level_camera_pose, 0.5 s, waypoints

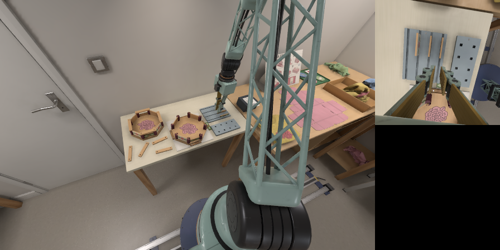R 223 696 717, -1 100 -2, 36 -1 -93, 16. Camera 807, 0 78 63, 100 0 0
R556674429499600498536499407016

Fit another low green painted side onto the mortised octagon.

R568685443500600500537500407016
